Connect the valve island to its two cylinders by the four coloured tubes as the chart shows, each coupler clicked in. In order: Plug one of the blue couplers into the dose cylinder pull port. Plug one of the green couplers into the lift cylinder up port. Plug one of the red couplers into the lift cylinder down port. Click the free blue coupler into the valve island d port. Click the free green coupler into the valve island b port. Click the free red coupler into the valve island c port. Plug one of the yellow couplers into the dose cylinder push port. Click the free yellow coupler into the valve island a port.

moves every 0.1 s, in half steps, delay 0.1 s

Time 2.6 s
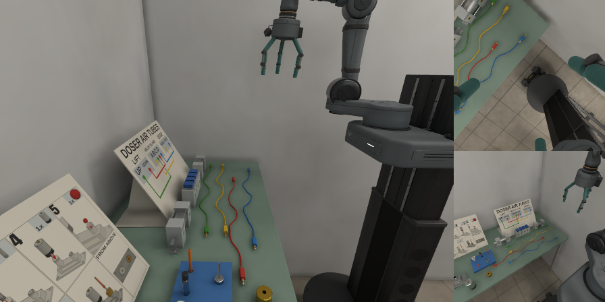C521 R555509487493599508515493599128e614451467

hold
B505500500
B518500500
B533500500
B540500500
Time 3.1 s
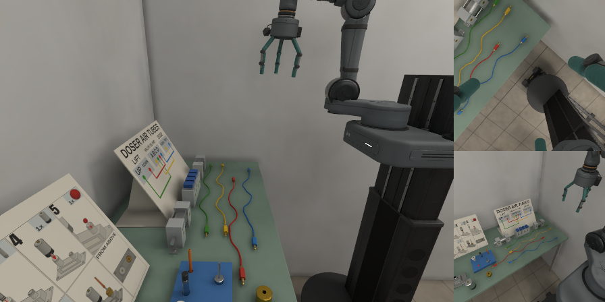C521 R550508487492599508515494599128e608451467

B533500500
hold
hold
hold
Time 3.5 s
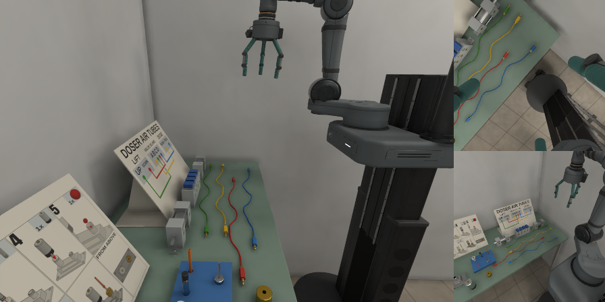C521 R539509488494600508515493599128e598451468

hold
hold
hold
hold
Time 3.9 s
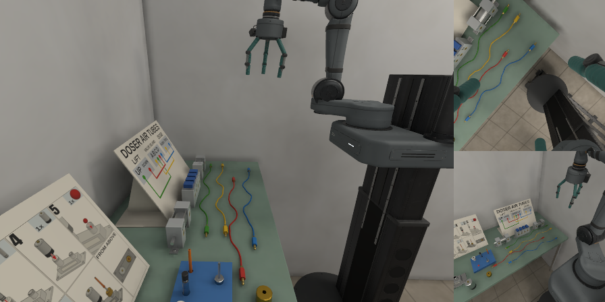C521 R539509488494600508515493599128e599451468

hold
hold
hold
hold
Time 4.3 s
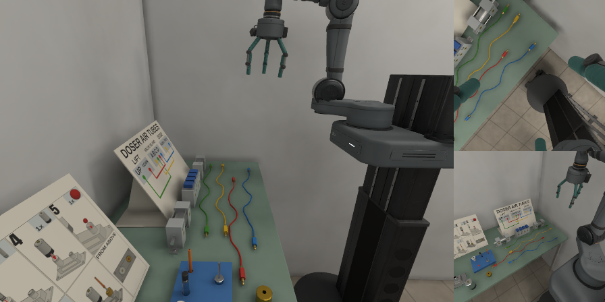C521 R540509488493599508515493599128e599451468

hold
R502500499e504490498
R500502500e506478499
Re508470498
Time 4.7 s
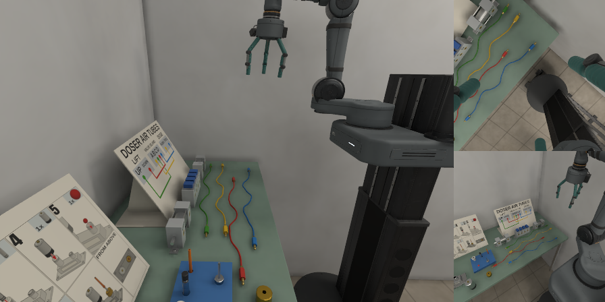C521 R540509488493599508515493599128e599451468

Re508466498
Re508464498
Re506464499
R502498499e506468499
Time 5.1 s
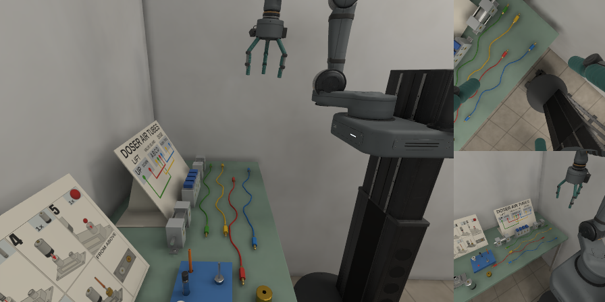C521 R540509488494599508515493599128e601442467

Re504472500
R500498500
Re502490499
hold
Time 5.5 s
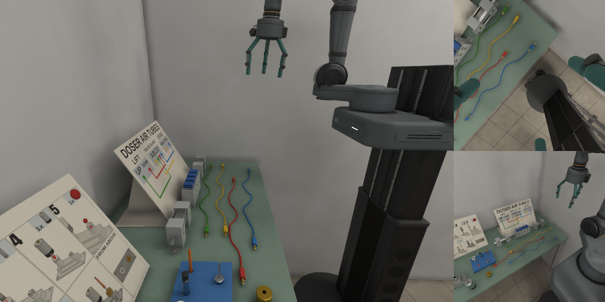C521 R540509488493599508515493599128e601438467

hold
hold
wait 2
R496504497500498500500
R487512493497492499500
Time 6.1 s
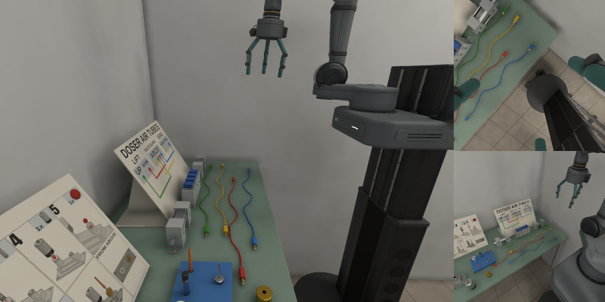C521 R540509488493599508515493599128e601437467

R478522487496484497500
R467532479495476498500
R460544469493470499500
R453554461491466500500
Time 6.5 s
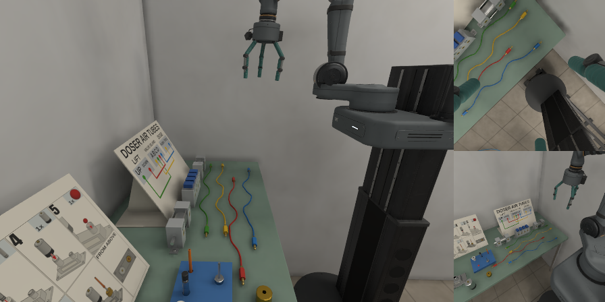C521 R534514484494600504501496600128e594437468

R449566452488460499500
R444576443487456500500
R441588433487454502500
R443598428487452505500e419518487
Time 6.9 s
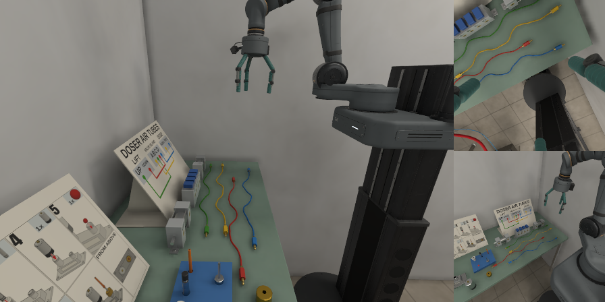C521 R523529473496600494472505596128e579440469

R449606423486452507500
R455614420488454506500
R465624423490454507500
R477630429493456508500e408546473
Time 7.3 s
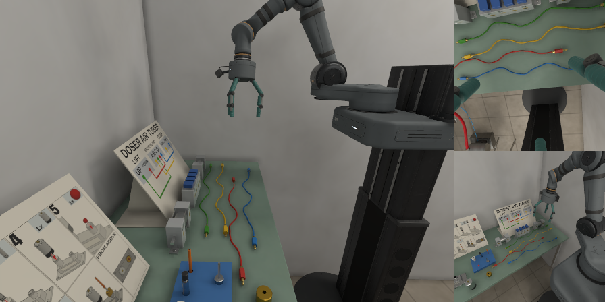C521 R513549459497599485444511582128e565444466

R484632434497464511500e410552465
R486628446502480513500e417556461
R489618465508494512500e425556458
R497606486517506511500e437556451
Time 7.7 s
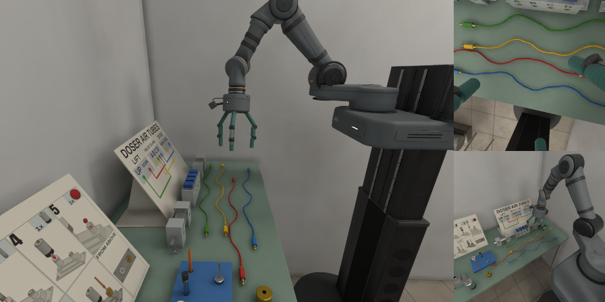C521 R509581444496598482424508564128e540459457

R501588497523514511500e451548444
R501560502526522511500
R498532501526528511500
R498508492527532513500e495506420
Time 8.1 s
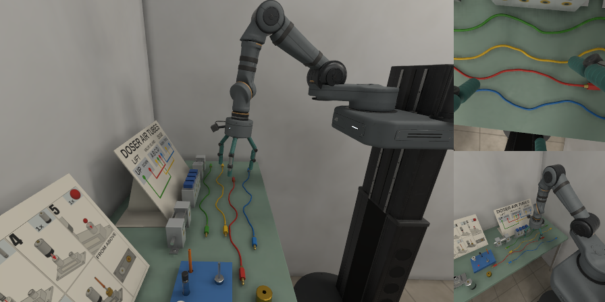C521 R508597443488599499432493573128e532467445

R502492481524532512500
R510484484522532513500
R511484503522534513500e516498438
R518490545525538510500
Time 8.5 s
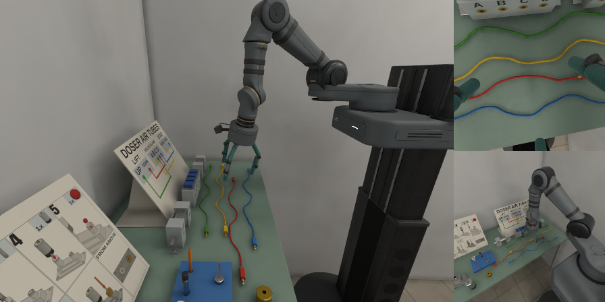C521 R509596441481596519453474584128e534467429

R527494592530544507500
R535496617534546505500
R544496617535544502500e481530512
R549492605531538500500e484532517
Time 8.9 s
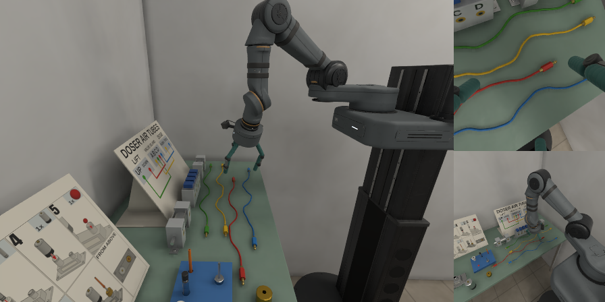C521 R515594460486588545482454587128e531471430

R550488589529532499500e488526515
R545486571526526498500
R539486554521520498500
R530490536514516497500
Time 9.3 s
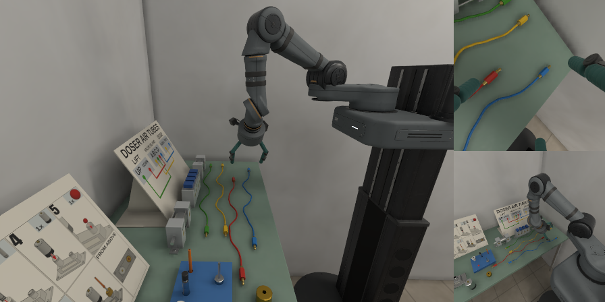C521 R524592476498579561499439579128e529475432

R518492522508510498500
R508498512504504500500
hold
hold
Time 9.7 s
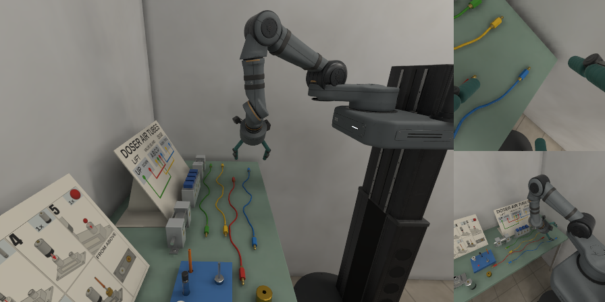C521 R529591482504575567505433574128e528477433

R499500498
hold
R501502502500500500460
R500514509500500500460
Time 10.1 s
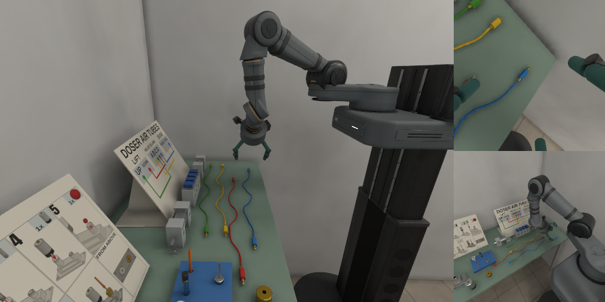C521 R529591482504574567505433574128e528477433

R501526515500500500460
R502532521500502500460
R502532521500502500460
R501532520500500500460
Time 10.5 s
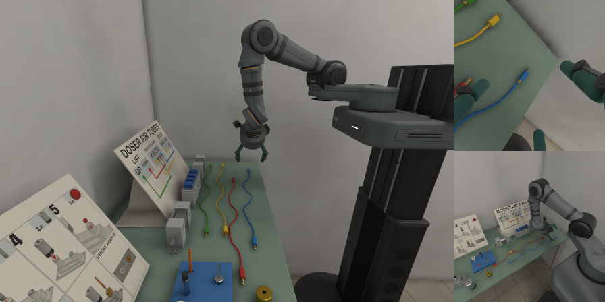C521 R529596485504574567505433574104e526482435

R501530520500500500460
R501530520500500500460
R502532521498500501461
R502532521
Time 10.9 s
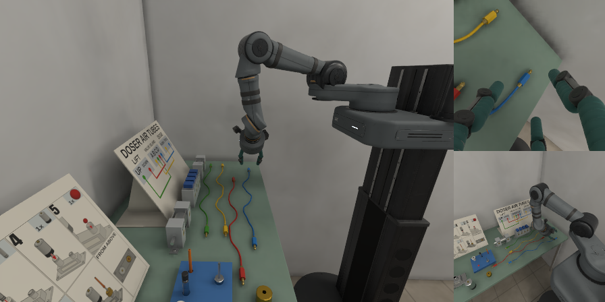C521 R529604490505574567505433574063e523491440

R503532519
R503530519500500500500
R501530520
R501528520
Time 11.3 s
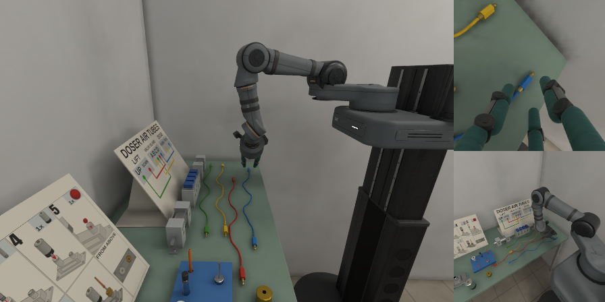C521 R530610495505574567505433574042e522497444

R502526517
hold
R498504501
hold
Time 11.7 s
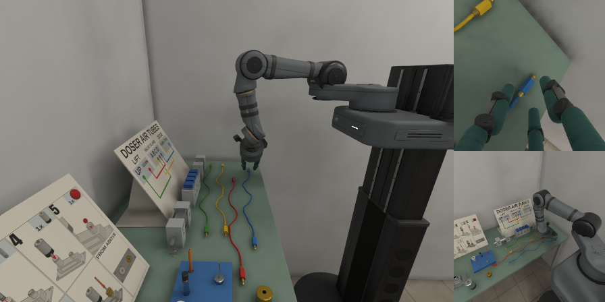C521 R530614497505574567505433574042e522501446

R500500500
R501502502500500500478
R502516508
R502528513
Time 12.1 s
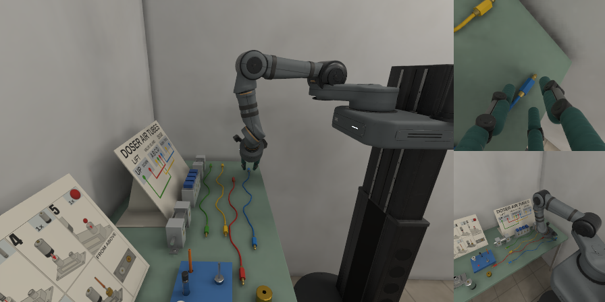C521 R530615497505574567505433574034e522502447

R501528511499502498500
R499524507
R499520503
R500514500
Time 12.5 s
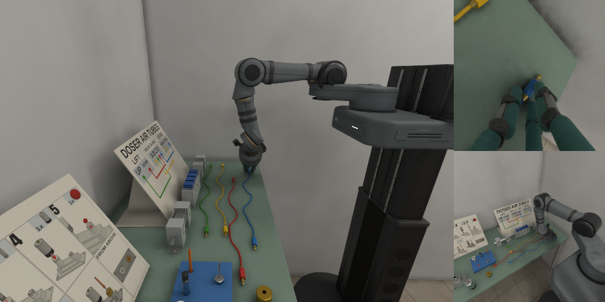C521 R530620499506574567505433574020e521507449

hold
hold
R501510502498500501480
hold
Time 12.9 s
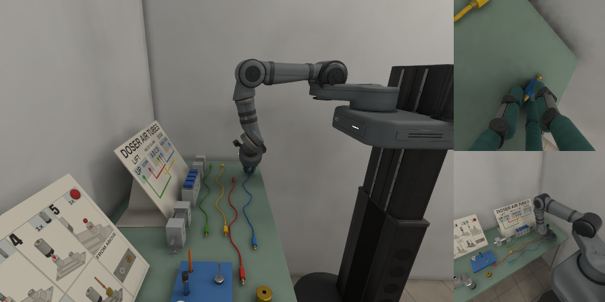C521 R530620499505574567506433574019e521507449

R498508501
hold
R501502502
R501496502499500498500
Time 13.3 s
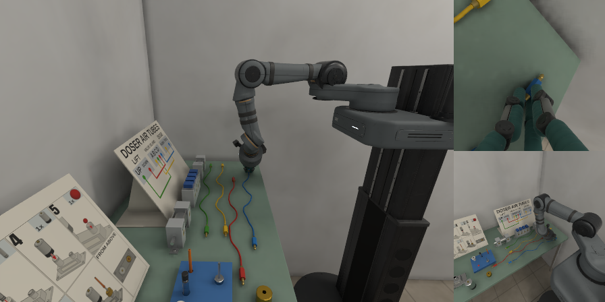C521 R530621499505574567506433574011e521508449

R501482502
R500468500
R500464500
R500470500
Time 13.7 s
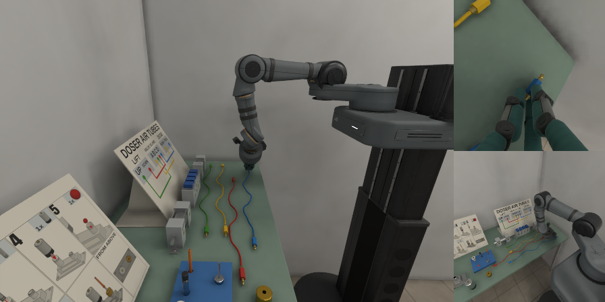C521 R530615499505575566505433574010e521502449

R501484502
hold
R500500500
hold
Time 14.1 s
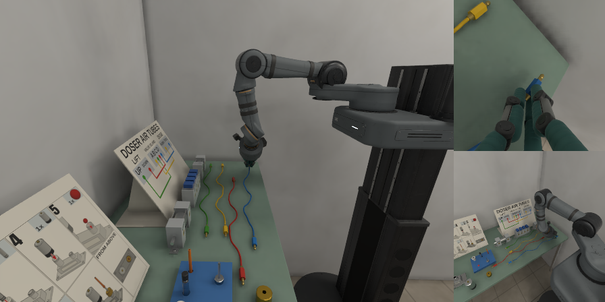C521 R530613499506574567505433574010e522500449

hold
hold
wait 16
R496492500500490500500
R492482502500480500500
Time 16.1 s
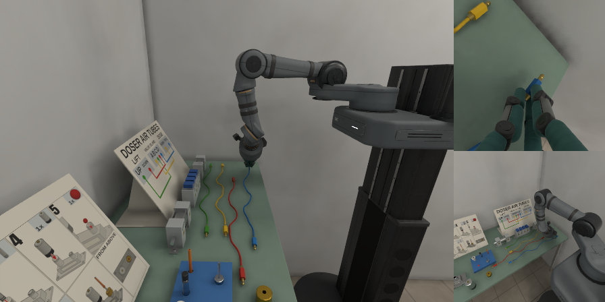C521 R530613499505574567505433574010e522499449

R490472503500472500500
R488468504500466500500
R486466503500462500500
R483468502500464500500e531468509
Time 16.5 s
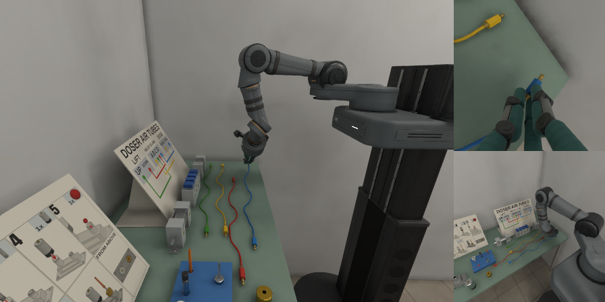C521 R528607500490574566488433573010e527493449

R479476504500464500500
R474486506500462500500
R468494507500462500500
R461498507500462500500
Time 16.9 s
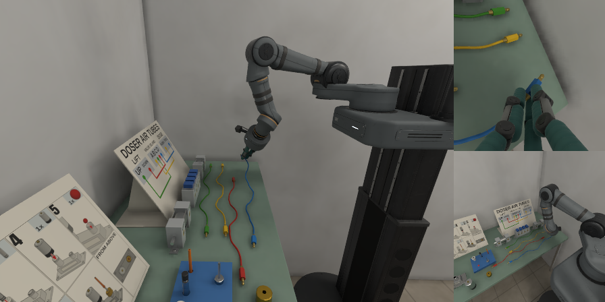C521 R523602501472574561468433567010e532490454

R461500507498462501500
R462500508498462501500
R462500508498462501500
R462500508499464503500
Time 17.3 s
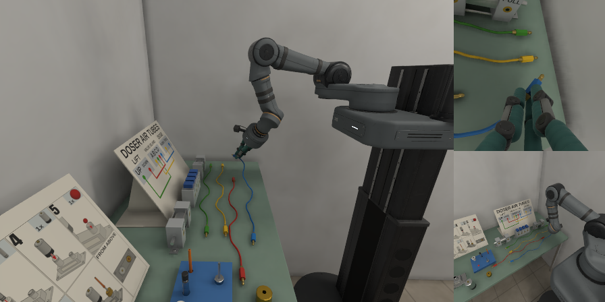C521 R514602502457574551451433556010e535490465

R460500509498464501500
R460502509500462500500
R460502509500462500500
R464502509498462501500
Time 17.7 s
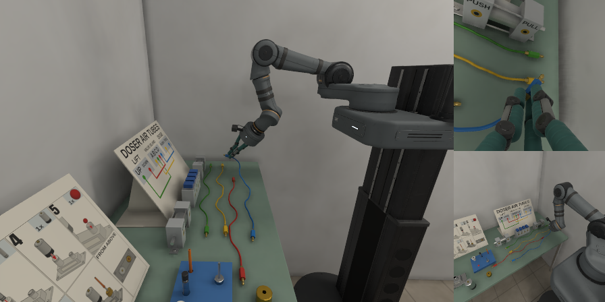C521 R506602504444574537438433540010e538490479

R466506508498464501500
R470512506498464501500
R473520505498466501500
R478526505498468501500
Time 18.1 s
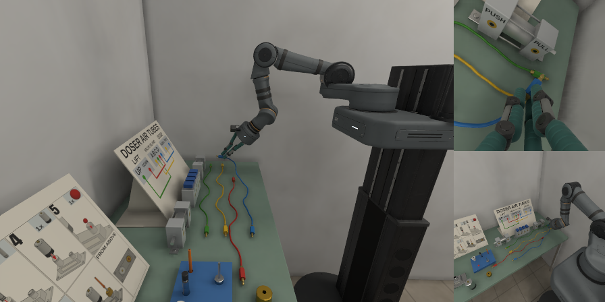C521 R499604506436574521430433523010e542492493

R481530503500468500500
R485532501500470500500
R487526502500476500500
R492520502500482500500
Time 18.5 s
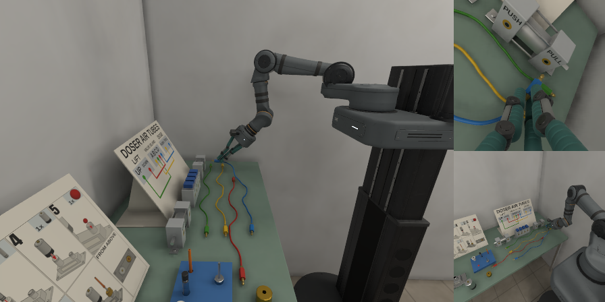C521 R495610506433574508427433508010e544497501

R496510500
hold
hold
hold
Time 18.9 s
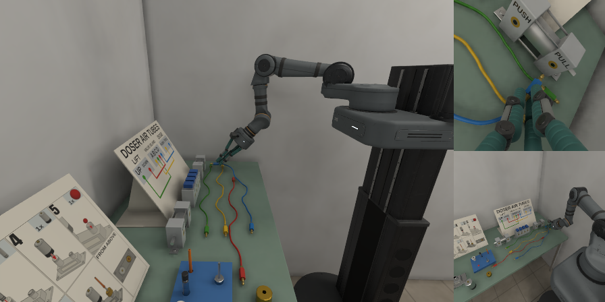C521 R494613507433574503426433502010e545499504

hold
hold
R487500502500498500500
R476498506
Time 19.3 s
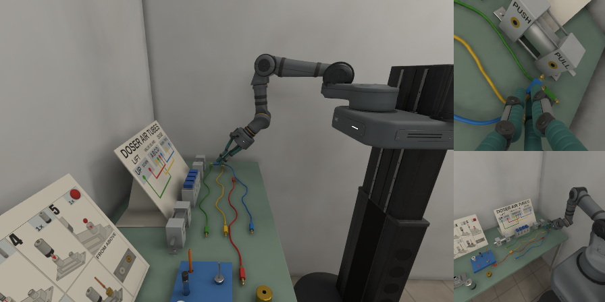C521 R493612507433574502426433502010e545499504

R471498506500496500500
R474498506
R481500503
R487500502
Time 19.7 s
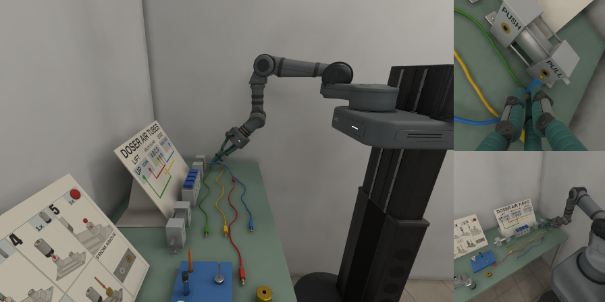C521 R488612508433574501426433501010e544499504

R487500502
R489500501
R489500501498500501500
R493500499
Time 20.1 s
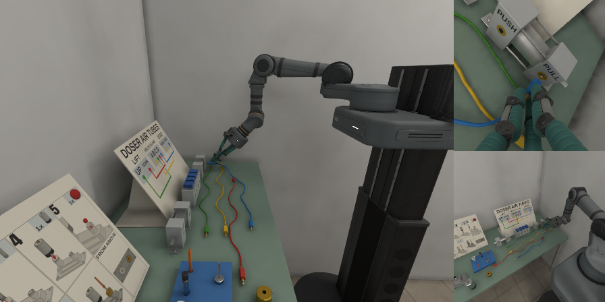C521 R486612508433574501426433501010e543500504

hold
hold
hold
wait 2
R488500499512500501500
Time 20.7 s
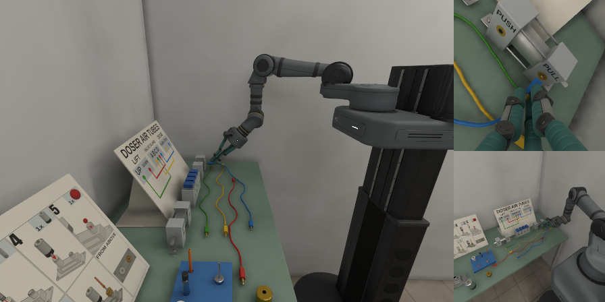C521 R486612508433574501426433502010e543500504

R481500498520500499500
R470500499515500499500
R460498500504498503500
R458498501491498505500
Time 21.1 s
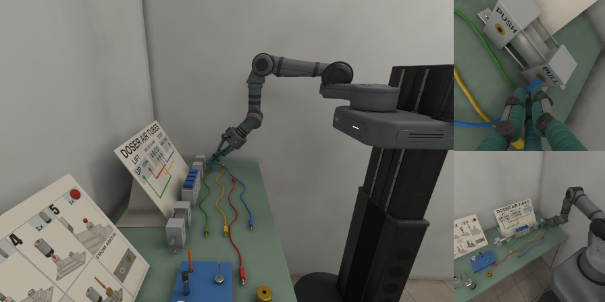C521 R485612508435575507424435497010e541499500

R450496503481498507500
R448496504477498507500
R450498503478500509500
R461498502488500511500
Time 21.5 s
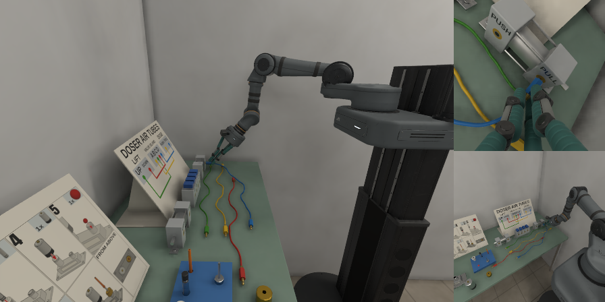C521 R484612508436577495423437506010e543499504

R473498500
R484498499507500510500
R492498497512500510500
R495500498510498506500
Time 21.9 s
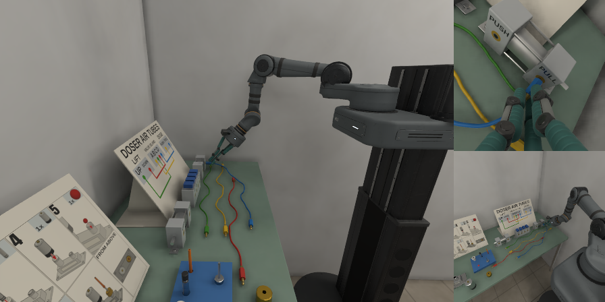C521 R484612508433574496426434506010e544500506

R493500499504498503500
hold
hold
R490500498512500501500
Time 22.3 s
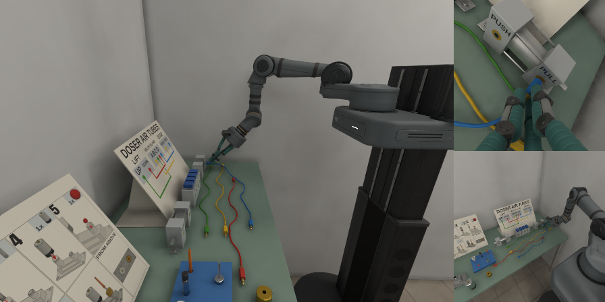C521 R484612508433574497426433505010e544500506

R487500497523500502500
R479498497530498501500
R470498498525498501500
R457498499505498502500
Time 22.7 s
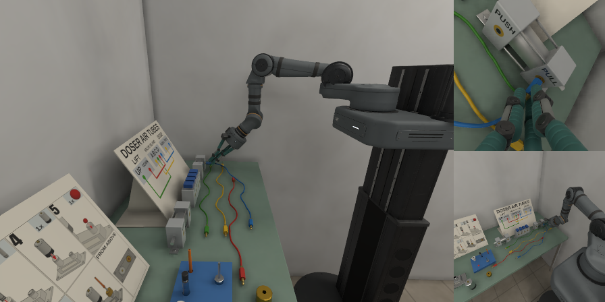C521 R484612507434575510425435494010e540499497

R446496500485498505500
R442496505471496508500
R445496508470498511500
R464498505477500512500
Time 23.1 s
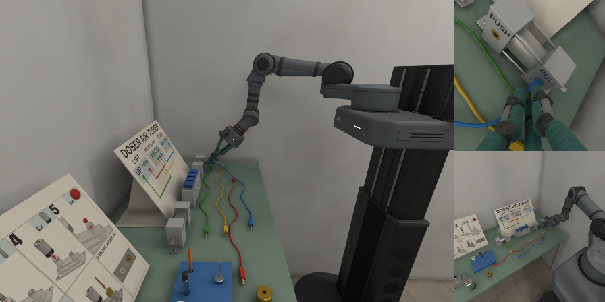C521 R483612508436577495423436506010e543499505

R480500501486502512500
R490500498500500509500
R501500497512500505500
R501500497511498503500
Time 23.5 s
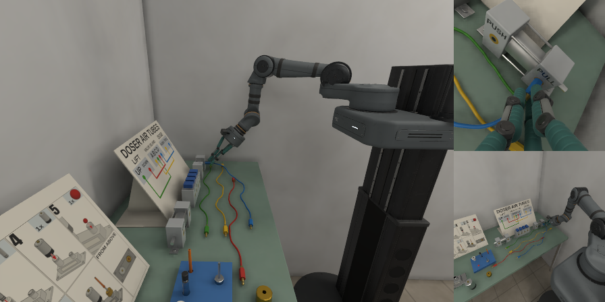C521 R483612508433574495426433508010e544500506

R502500499
R502500499500498500500
hold
hold
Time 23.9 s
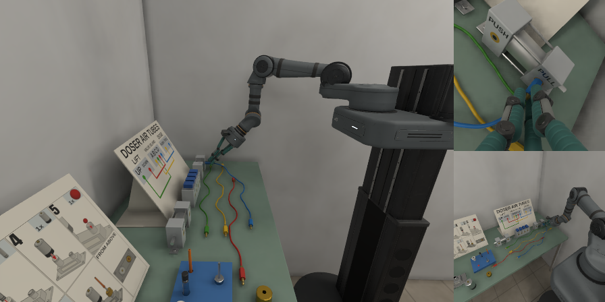C521 R483612508432574495426433506010e544500506

R502500499500500500513
R499498498
R499496498
R500494500500498500508
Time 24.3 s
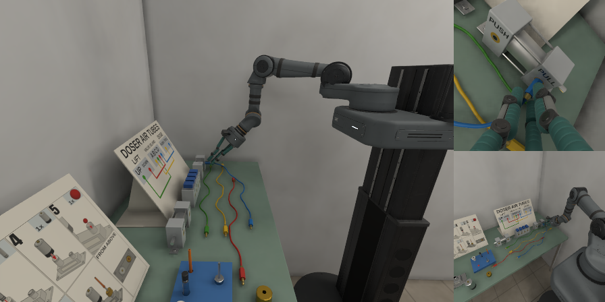C521 R483612508432574495426433506023e544500506

R506478499500490500500
R513462495501480502517
R517456476501472502500
R516460452501464502500
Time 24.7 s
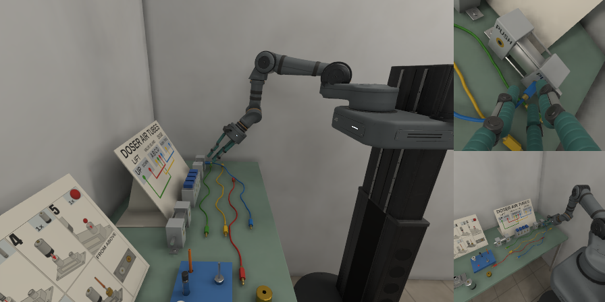C521 R486605506433573487427432496036e547494508

R507476420501460502500
R499492397500460500500
R497500385500460500500e478504457
R499498384499460503500
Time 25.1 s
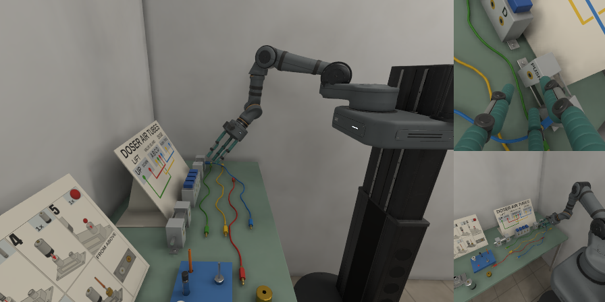C521 R486602486439573469431432474043e545491503

R501498387499460503500
R500500386501460502500
R497502385501460502500
R498500386501460502500
